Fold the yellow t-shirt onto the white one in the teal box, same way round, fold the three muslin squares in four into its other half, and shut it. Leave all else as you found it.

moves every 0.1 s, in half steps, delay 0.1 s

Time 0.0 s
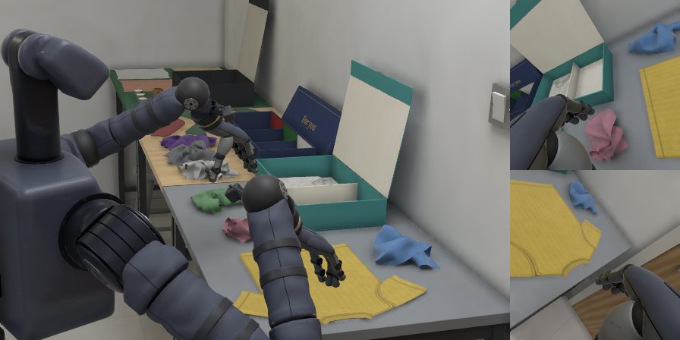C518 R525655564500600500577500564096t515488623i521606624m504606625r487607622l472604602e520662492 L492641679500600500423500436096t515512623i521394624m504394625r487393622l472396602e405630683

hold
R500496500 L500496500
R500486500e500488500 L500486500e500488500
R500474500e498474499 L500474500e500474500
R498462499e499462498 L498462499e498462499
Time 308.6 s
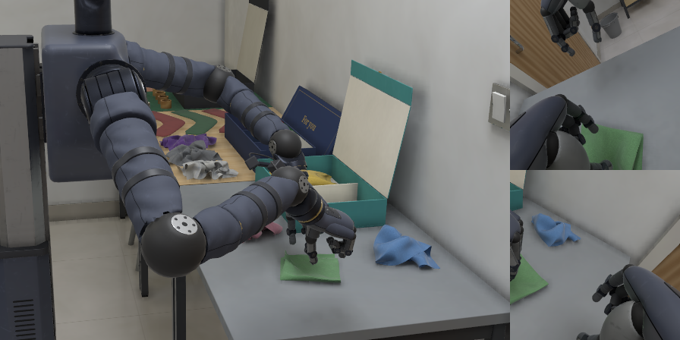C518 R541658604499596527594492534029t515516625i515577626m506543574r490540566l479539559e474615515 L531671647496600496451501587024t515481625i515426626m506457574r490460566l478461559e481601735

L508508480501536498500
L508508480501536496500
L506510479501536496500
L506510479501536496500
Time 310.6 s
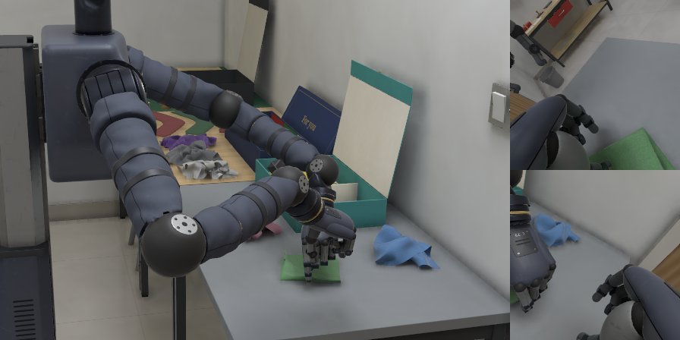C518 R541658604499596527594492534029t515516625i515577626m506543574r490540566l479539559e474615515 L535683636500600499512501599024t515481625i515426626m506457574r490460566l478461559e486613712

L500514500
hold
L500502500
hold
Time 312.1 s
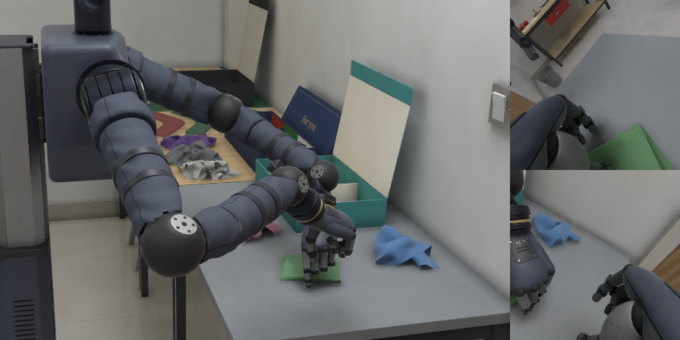C518 R541657604499596527594492534029t515516625i515577626m506543574r490540566l479539559e474615515 L535685637500600500512500599020t515478624i515430625m506457574r490460566l478461559e486614711

L500504506t501493499i501507499m500500498r500500498l501500499
L500504506t500496500i500504500m500500501r501500500l501500500
L500504506t500499500i500501500m500500501
L499504504t500495499i500504499m500499500r500500499l500500499
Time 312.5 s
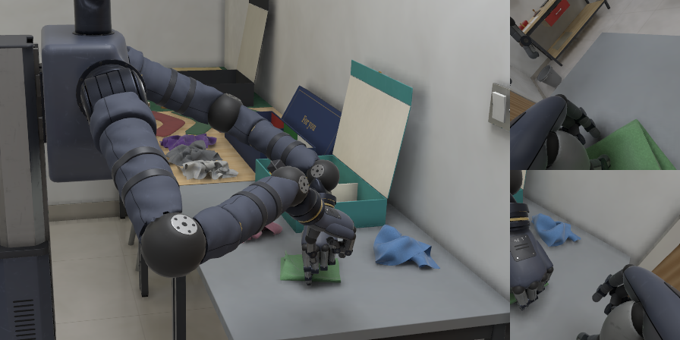C518 R541658604499596527594492534029t515516625i515577626m506543574r490540566l479539559e474615515 L535685638500600500512501599013t515473624i516434625m506457574r490460566l479461559e486614712

L500504506t500497500i500504500m500499500r499500500l500500501
L500504506
L500504506t500498501i500502501r500500501
Lt500498501i500504500
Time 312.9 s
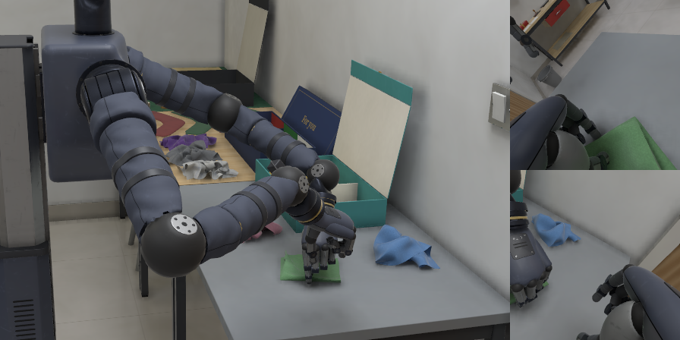C518 R541657604499596527594492534029t515516625i515577626m506543574r490540566l479539559e474615515 L535685639500600499512501599008t515469624i516438626m507456574r490460566l479461560e486614713

L500504506t500498501i500505500
L500504506t500497500i501506500
L500506506t500496500i501505500
Lt500496500i501506500
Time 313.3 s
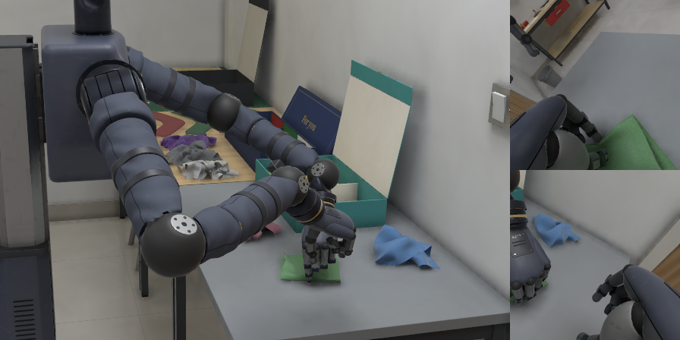C518 R541657604499596527594492534029t515516625i515577626m506543574r490540566l479539559e474615515 L536685640500600499512501599001t515466624i516442626m506456574r490460566l479461560e485614713

L499506504i501507499
Lt500495500i501508498
Li501508498
Lt500494500
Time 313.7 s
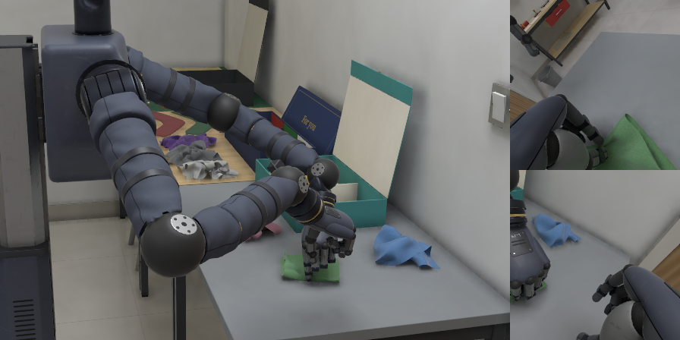C518 R541657604499596527594492534029t515516625i515577626m506543574r490540566l479539559e474615515 L535685640500600499512501599000t515463625i517447626m506456574r490460566l479461560e485614714

Lt500499499i501506498
Lt500493498i501507498l500500499
Lt501487496i502511496m500500498r500500498l500500498
Lt501482494i503516493m500500497r500500497l501500497
Lm500500497r500500497
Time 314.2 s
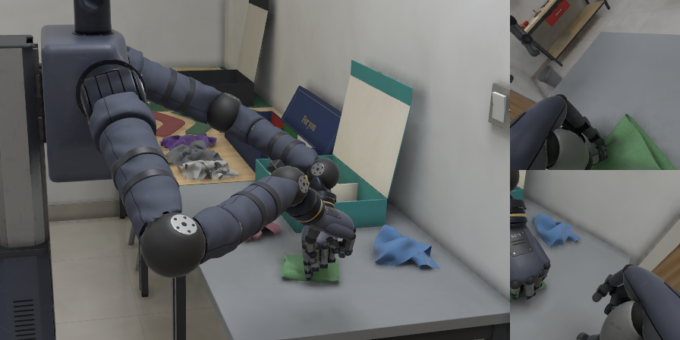C518 R541657604499596527594492534029t515516625i515577626m506543574r490540566l479539559e474615515 L535685640500600499512501599000t515462625i516449626m507456572r490460564l479461558e485614714

Lm500500497r500500497l501499497
Lm500500497r500500497
Lm500500497r500500497l500500498
L499504502m500500497r500500497l500500498
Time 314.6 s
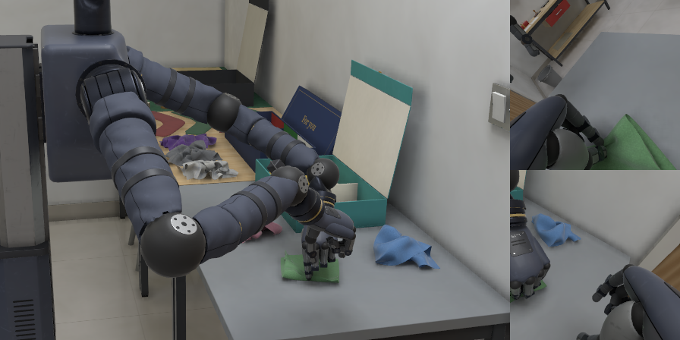C518 R541657604499596527594492534029t515516625i515577626m506543574r490540566l479539559e474615515 L535685640500600499512501599000t515462625i517448626m507456568r490460561l479460555e485614714

L501496502m500500497l500500498
L501484504501500498500m500500497r500499497l500499498
L500472506m500500497l500499498
L500466508
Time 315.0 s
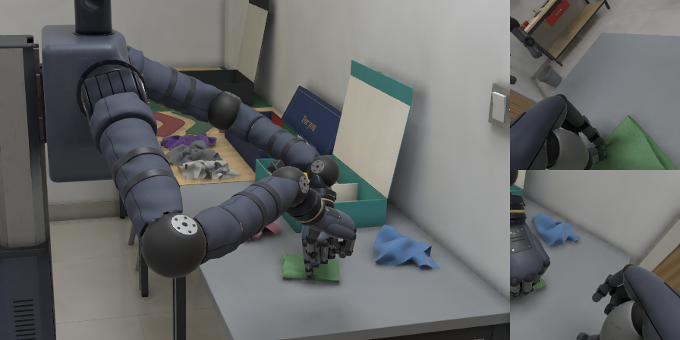C518 R541658604499596527594492534029t515516625i515577626m506543574r490540566l479539559e474615515 L536682641500600500512500599000t515462625i517449625m507456564r490459557l479459552e485612716

L502464509m500499498r499499499l500499499
L503466511500498500500
R501500498 L500468513r500498499
L501468517500496500500
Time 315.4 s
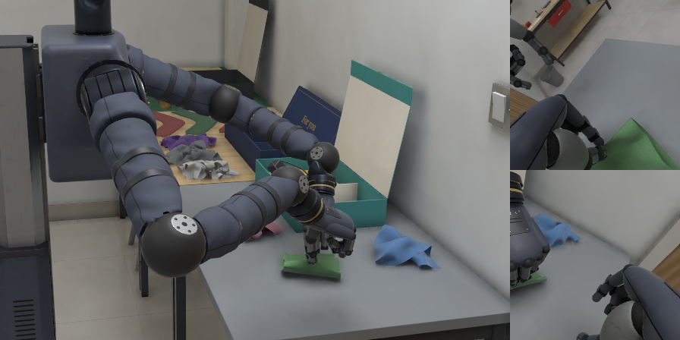C518 R541657603499596527594492534029t515516625i515577626m506543574r490540566l479539559e474615515 L536675643501600500511500599000t515462625i517449625m507455563r490458556l478458551e486609720

L501468519
L501472517e501478517
L502478515499498502500
L502486509
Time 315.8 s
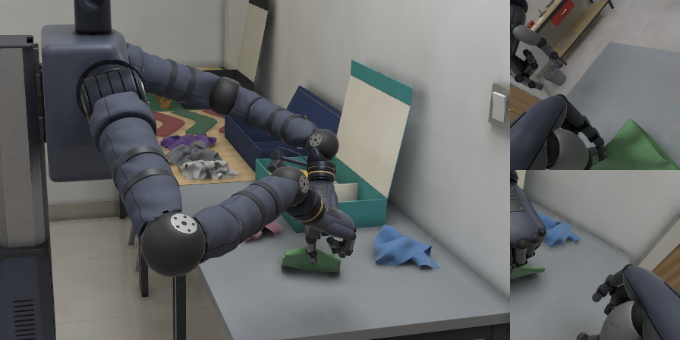C518 R541657603499596527594492534029t515516625i515577626m506543574r490540566l479539559e474615514 L536669647501600500509500600000t515462625i517449625m507455563r490457556l478458551e485605724

Li503516494
hold
hold
Lt502483494
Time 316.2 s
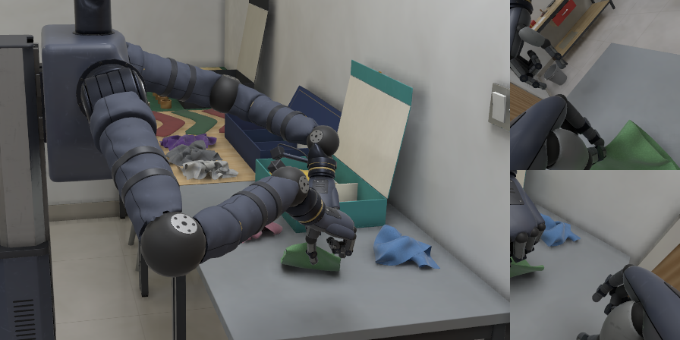C518 R541657603499596527594492534029t515516625i515577626m506543574r490540566l479539559e474615515 L536668647500600499509501600000t513459624i517452625m507455562r490457556l478458551e485605724

Lt503484495i502514494
hold
Lt504483494
Lt502498500i496497501m500501504r500501504l501501503
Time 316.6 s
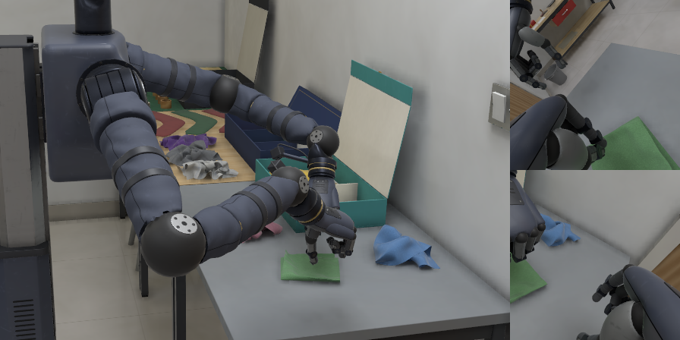C518 R541657603499596527594492534029t515516625i515577626m506543574r490540566l479539559e474615515 L536668647500600499509501600000t513459624i521453625m507455562r490457556l478458551e485605724

Lm500502507r500502506l501502505
Lt502496499i497501499m500501508r500502507l501502506
Lt503489497i501510497m500499500r499500500l500500499
Lt502493498i501506498m500500497l500500498
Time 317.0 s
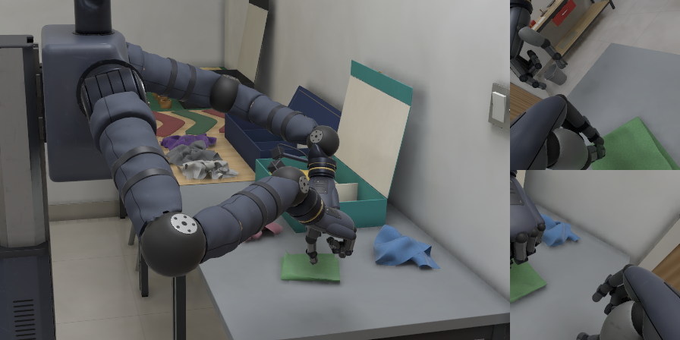C518 R541657603499596527594492534029t515516625i515577626m506543574r490540566l479539559e474615515 L536668647500600499509501600000t513459625i517449626m507456569r490459562l479460556e485605724

Lt502495499i501505499m500500498r500500498
L499504496t502504500i500495501m500501502r500500501l500501501
L498508491t502519500i499481501m500500505r500500502l500501504
L498512487500502500500t502526499i498472500m500500506r500500502
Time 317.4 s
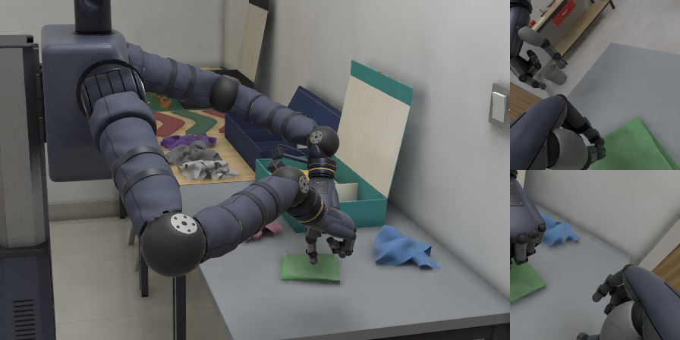C518 R541657603499596527594492534029t515516625i515577626m506543574r490540566l479539559e474615515 L536669647500600499509501600000t515464625i517443627m507457570r490459561l478461556e485605723

L499514483t500523499i498475499m500500505r500500502l501500504
L498516480500502500500i499487498r500500502l501500502
L497518482500504500500t500504500r500500502
L498518487r500500502
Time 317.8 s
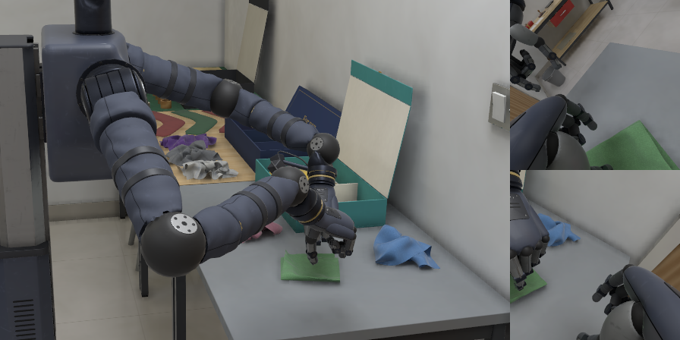C518 R541657603499596527594492534029t515516625i515577626m506543574r490540566l479539559e474615515 L536672643500600499511501599034t515487624i515420625m507457574r490459564l479461559e486607720

L499518489r500500502
L498518491500502500500
L498520491
L498520491
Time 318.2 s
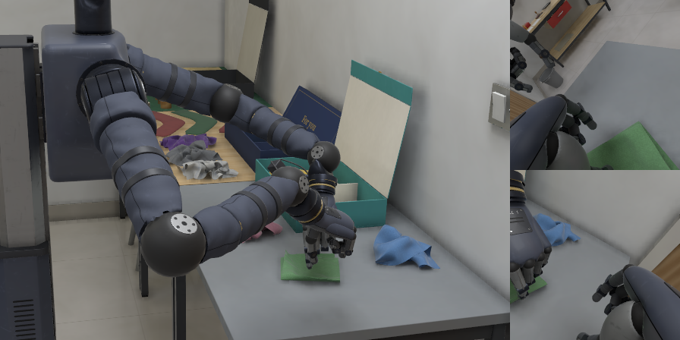C518 R541657603499596527594492534029t515516625i515577626m506543574r490540566l479539559e474615515 L535676641500600499513501599034t515487624i515419625m507457574r490459566l479461559e486610717

L500520494
L499518496
L499514498
hold
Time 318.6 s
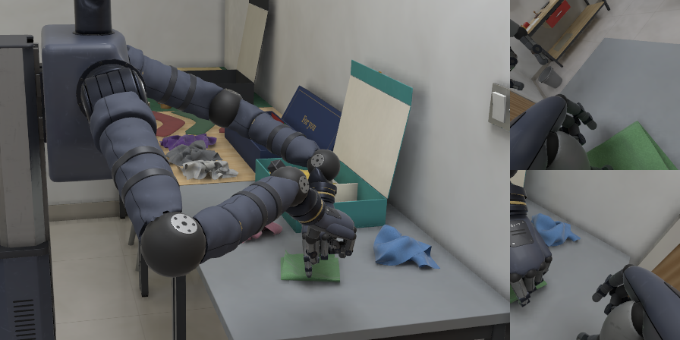C518 R541657603499596527594492534029t515516625i515577626m506543574r490540566l479539559e474615515 L535680640500600499513501599034t515487624i515419625m507457574r490459566l479461559e486612715

hold
L500500500
L502508501
L502516501
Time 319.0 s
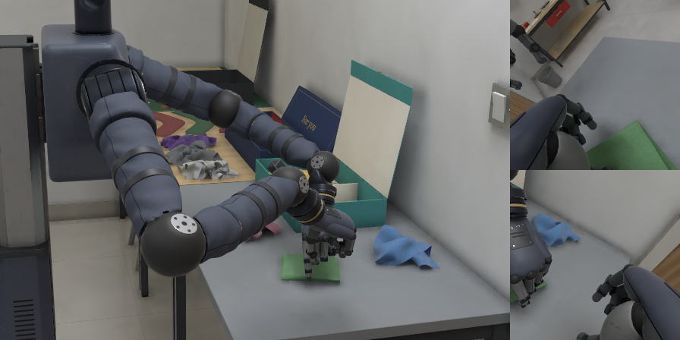C518 R541657603499596527594492534029t515516625i515577626m506543574r490540566l479539559e474615515 L536681640500600499513501599034t515487624i515419625m507457574r490459566l479461559e486613714

L500520500
L502518501501500498500
L500512500
L500504500
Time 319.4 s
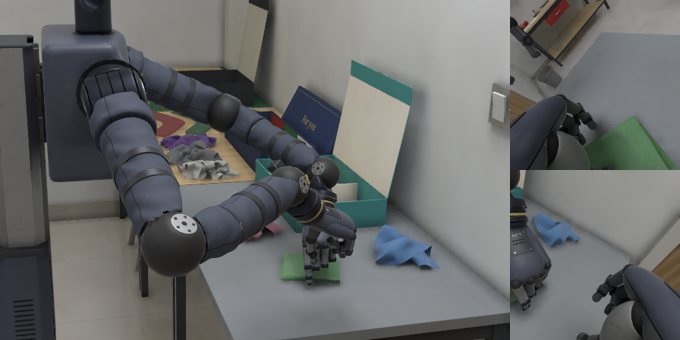C518 R541657603499596527594492534029t515516625i515577626m506543574r490540566l479539559e474615515 L536685640500600500513500599034t515487624i515419625m507457574r490459566l479461559e485614713

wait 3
L500500500
L500502500
L500504500
hold
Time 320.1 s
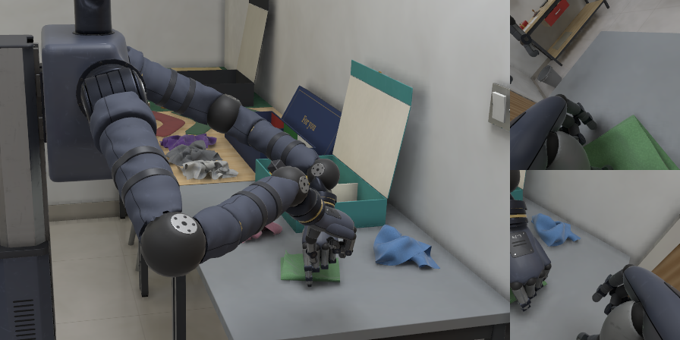C518 R541657603499596527594492534029t515516625i515577626m506543574r490540566l479539559e474615515 L536685640501600500513500599034t515487624i515419625m507457574r490459566l479461559e485615713

hold
L500504500
L499504502t500497500i500503500
L499504504t500492500i500508500m500500498r500500499l500500499
L500504506t500499500i500501500m499500500r500501500l500500501
L500504506t500494500i500504500m500500499l500500499
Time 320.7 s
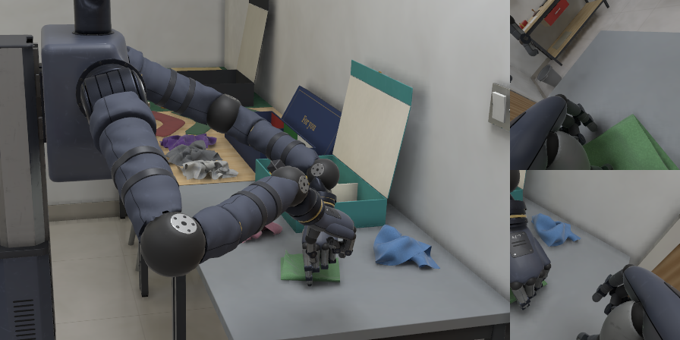C518 R541657603499596527594492534029t515516625i515577626m506543574r490540566l479539559e474615515 L536685640501600500513500599028t515484624i515424625m506457573r490460565l479461559e485615713

L500504506t500497500m500500501r500500501l500500501
L500504506
L500504506t501493499i501507499m500500498r500499498l500500499
L500504508t500499500i500501500m500499500r499500500l501500500
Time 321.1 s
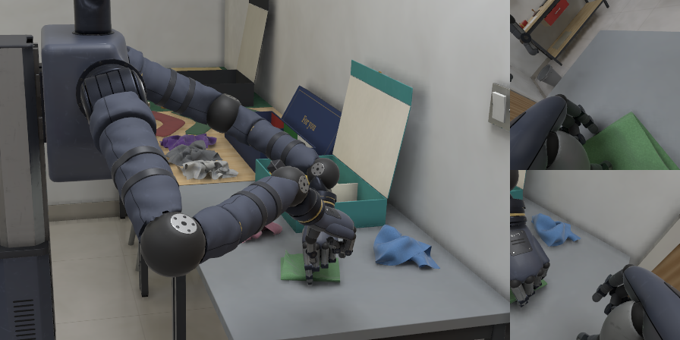C518 R541657603499596527594492534029t515516625i515577626m506543574r490540566l479539559e474615515 L536685641501600500513500599023t515480624i515428625m506457573r490460566l478461560e485615714

L500504508t500496500i500504500r500500499l500500499
L500504506t500499501i499501501m500500502r500500501l500500501
L500504506t500497500i500503500
L500504506t500496500i500504500
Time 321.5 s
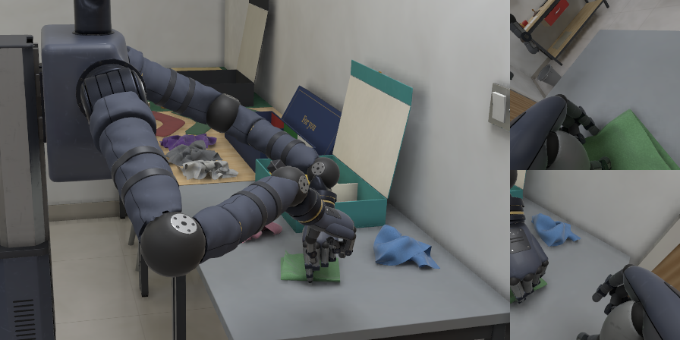C518 R541657603499596527594492534029t515516625i515577626m506543574r490540566l479539559e474615515 L536685642501600500513500599017t515476624i515431625m506457574r490460566l478461560e485615715

L500506506t500496500i500505500
L500506506t500497500
L500506508t500497500i500505500
L500506508t499497500
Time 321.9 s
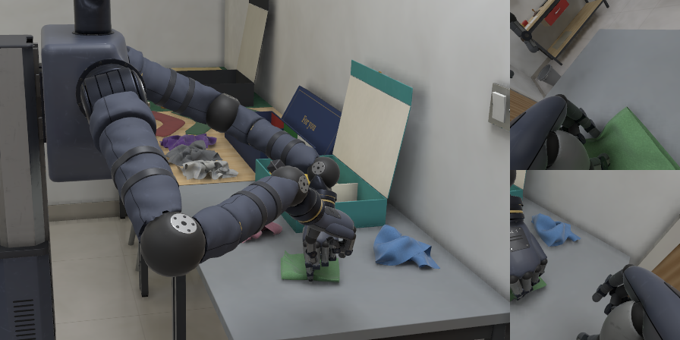C518 R541657603499596527594492534029t515516625i515577626m506543574r490540566l479539559e474615515 L536685644501600500513500599011t515471624i515435626m506457574r490459566l478461560e484615715

L500506506t500497501i501506500
L500506506i501507500
L500506508t500496500i501507499
L500508508t500495500i501508500
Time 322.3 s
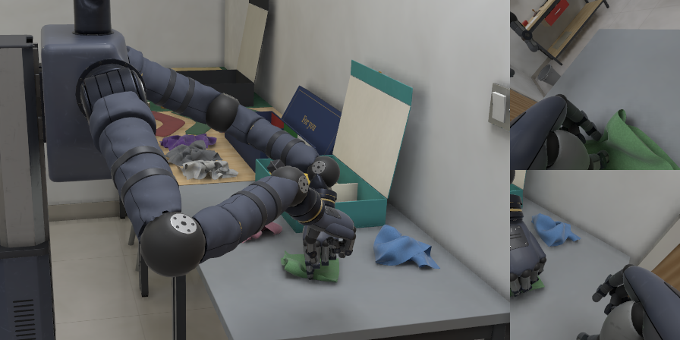C518 R541657603499596527594492534029t515516625i515577626m506543574r490540566l479539559e474615515 L537685645501600500513500599004t515467625i516441626m506457575r490459566l478461560e484615716

L500508508t500495500i501507500
L500506506t500495500i501508499
Lt500494499i501510497
Lt500494500i500505499
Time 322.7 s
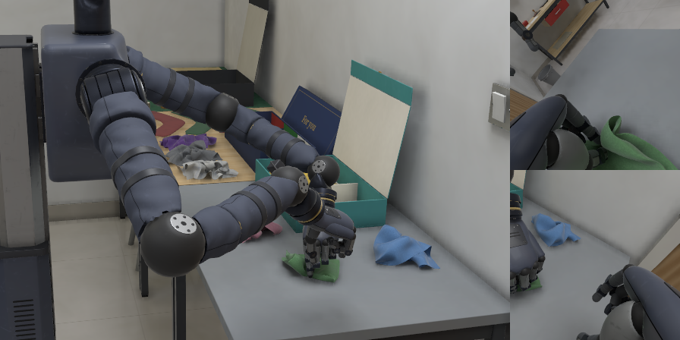C518 R541657603499596527594492534029t515516625i515577626m506543574r490540566l479539559e474615515 L537685645501600500513500599000t515464625i516446626m506457575r490459566l478461560e484615716

Lt500496499i501506498
Lt501490497i502511497m500500498r500500499l501500498
Lt501485495i503517494m500500497r500500497
Lt501483494i503518493m500500497l501500497
Li503518493m500500497r500500497
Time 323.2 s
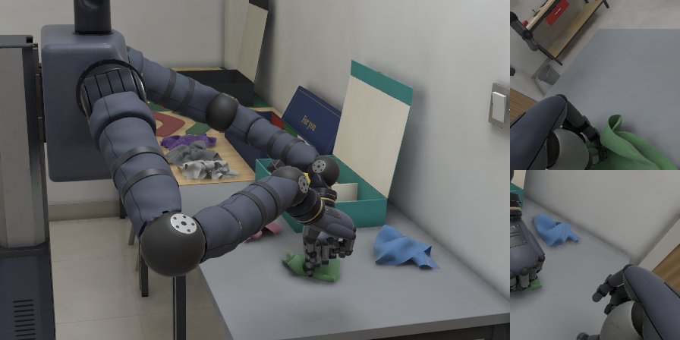C518 R541657603499596527594492534029t515516625i515577626m506543574r490540566l479539559e474615515 L537685645501600500513500599000t515463625i517448626m506456572r490460564l479461558e484615716

Lm500500497r500500497l501500497
Lm500500497r500500497
Lm500500497r500500497l500500498
Lt502482494m500500497r500499497l500500498
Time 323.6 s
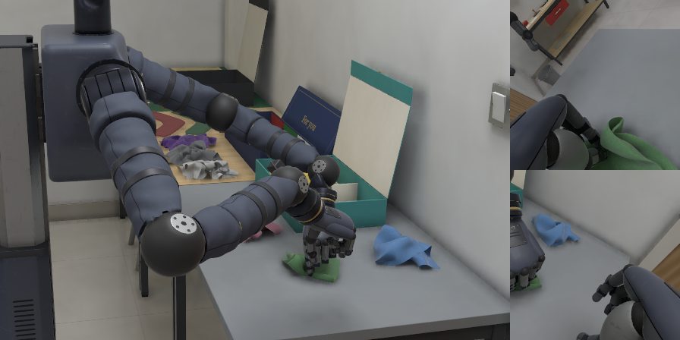C518 R541657603499596527594492534029t515516625i515577626m506543574r490540566l479539559e474615515 L537685645501600500513500599000t515463625i517449625m506456568r490460560l479461555e484615716

L499506502m500500497l500499498
L499504502m500500497r500499498l500499498
L499500504r500499498
L499494504m500499498l500499499
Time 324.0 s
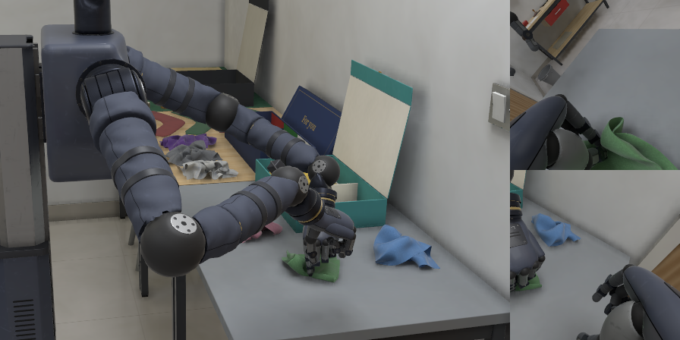C518 R541657603499596527594492534029t515516625i515577626m506543574r490540566l479539559e474615515 L537685645501600500513500599000t515463625i517449625m506456565r490459558l479460552e484615717

L499490504r499499499l500499499
L499486502499500502500m500499499r499499499l500499499
L501486502i503517493l500499499
L501486502r500499499
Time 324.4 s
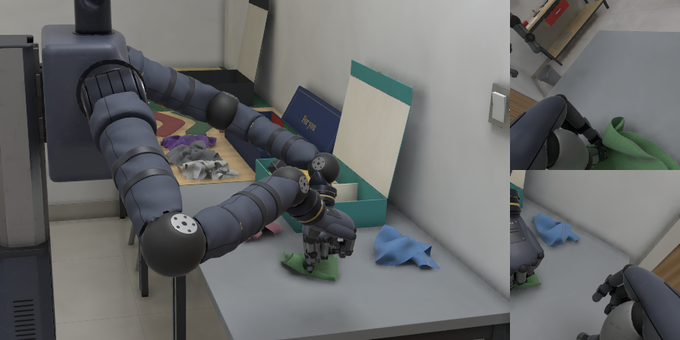C518 R541657603499596527594492534029t515516625i515577626m506543574r490540566l479539559e474615515 L536683646500600500513500599000t515463625i517449625m506455563r490458556l478459551e484613718

L499486502502500501500
L499488502
L499492502
L500496500
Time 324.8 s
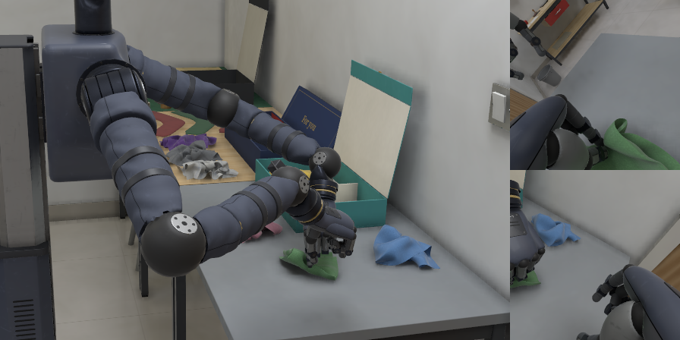C518 R541657603499596527594492534029t515516625i515577626m506543574r490540566l479539559e474615515 L537680646500600500513500599000t515463625i518449625m506455563r490457556l478458551e485612718

hold
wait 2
L499498502
L501486504
L502472509500498500500
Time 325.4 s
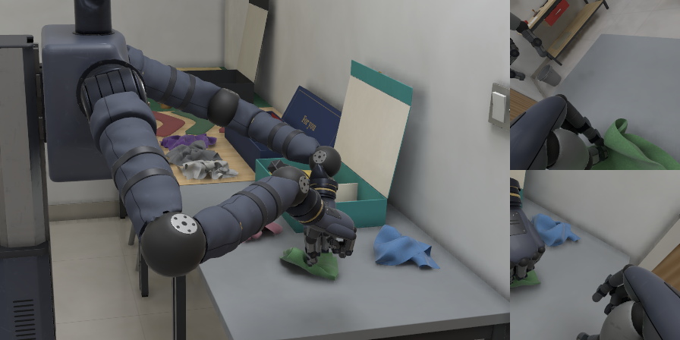C518 R541657603499596527594492534029t515516625i515577626m506543574r490540566l479539559e474615515 L537679647500600500513500599000t515463625i518449625m506455563r490457556l478458551e485612719

L502456515
L500446521498496499500
L501440525e498466535
L501438525500494500500
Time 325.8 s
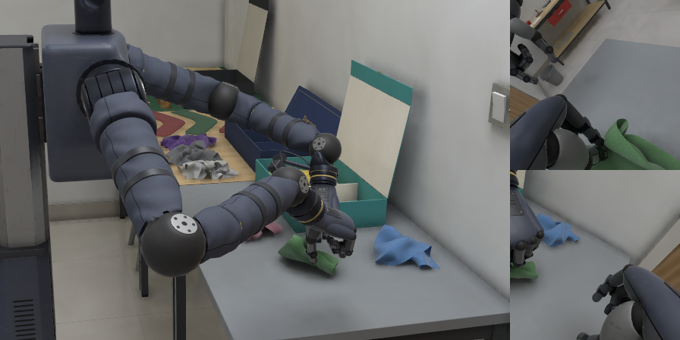C518 R541657603499596527594492534029t515516625i515577626m506543574r490540566l479539559e474615515 L537670650500600500510500599000t515463625i518449625m506455563r490457556l478458551e484606725

L501438525500488500500
L502438528499482502500
L503436532499478502500
L501438532500476500500
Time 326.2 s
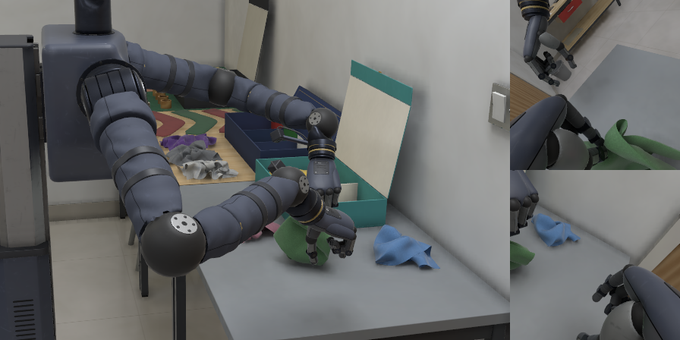C518 R541658603499596527594492534029t515516625i515577626m506543574r490540566l479539559e474615515 L537656656500600500500500600000t515463625i518449625m506455563r490457556l478458551e482599733

L501444532500476500500e484462539
L503450530500476500500
L504460528498474499500
L502468528498472499500
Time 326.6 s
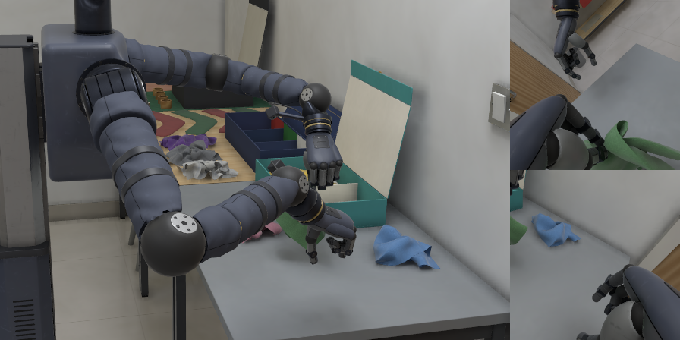C518 R541657603499596527594492534029t515516625i515577626m506543574r490540566l479539559e474615515 L538645662500600499482501598000t515463625i518450625m506455563r490457556l478458551e478593741

L504470528498472499500
L505472526496470499500
L505474525496470499500
L505476525497470497500
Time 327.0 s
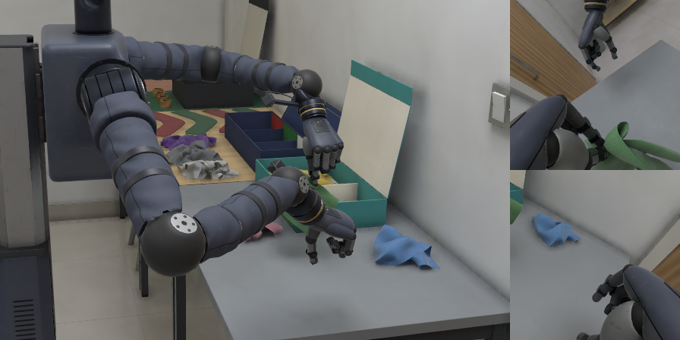C518 R541657603499596527594492534029t515516625i515577626m506543574r490540566l479539559e474615515 L539639668501600497461503592000t515463625i518450625m506455563r490457556l478458551e473589748

L505480525497470497500
L505482525496470499500e481478521
L505482525496470499500
L506482523497470497500
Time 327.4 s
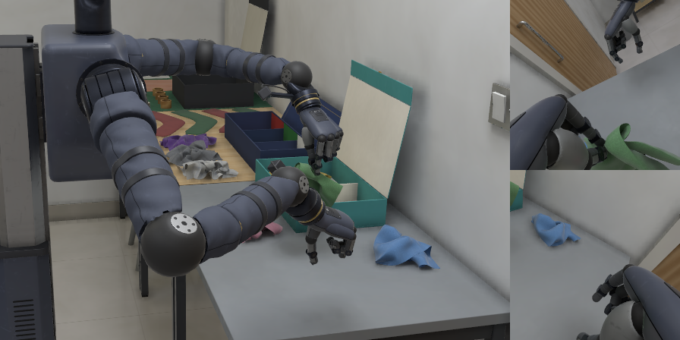C518 R541658603499596527594492534029t515516625i515577626m506543574r490540566l479539559e474615514 L540634673504600495442506581000t514463625i518450625m506455563r490457556l478458551e469585752

L505486525497470497500
L505488525498470499500
L506490527499470498500
L506490527499470498500
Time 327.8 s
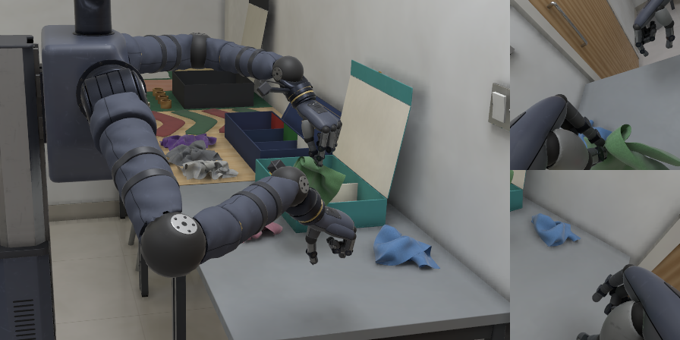C518 R541657603499596527594492534029t515516625i515577626m506543574r490540566l479539559e474615514 L541631678506600494425509566000t514463625i518450625m506455563r490457556l478458551e465583756

L506490527499470498500
L506490527499470496500
L506492527499470496500
L506494529499470496500
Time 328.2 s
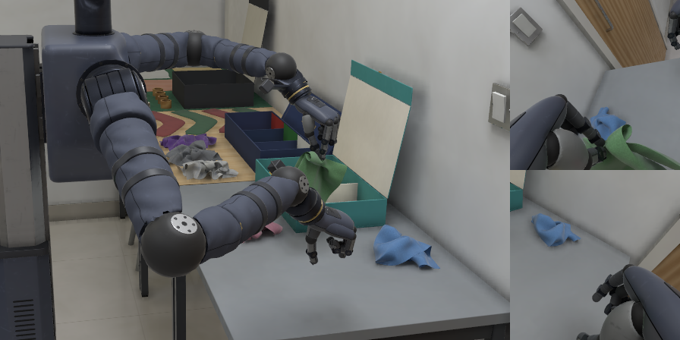C518 R541657603499596527594492534029t515516625i515577626m506543574r490540566l479539559e474615514 L543629684510599495413511548000t514463625i518450625m506455563r490457556l478458551e462582758

L506494529499470496500
L506494529499470496500e492494506
L506494529499470498500
L508494530499470498500t503482494
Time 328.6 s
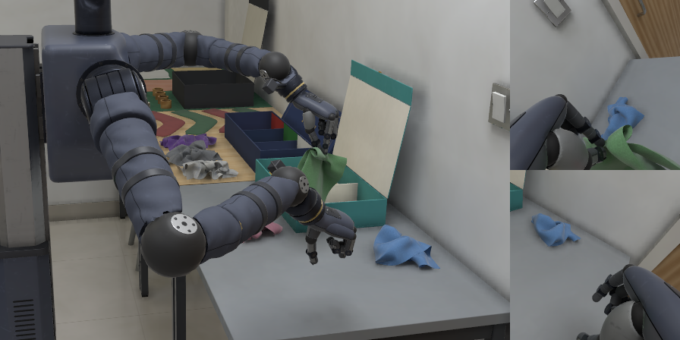C518 R541658603499596527594492534029t515516625i515577626m506543574r490540566l479539559e474615514 L545628691514599497405515527000t513463625i518450625m506455563r490457556l478458551e460582759

L508496530499470496500
L508498528499472496500
L506500523499476498500
L503500518501482498500
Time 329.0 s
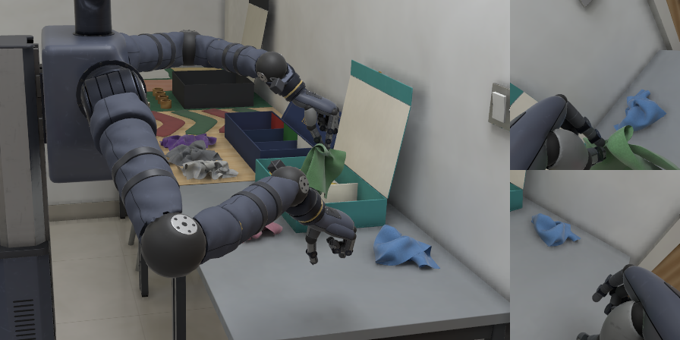C518 R541657603499596527594492534029t515516625i515577626m506543574r490540566l479539559e474615514 L546627697517599499402517506000t513462625i518450625m506455563r490457556l478458551e460583760

L502500509
L501500502500498500500
hold
hold
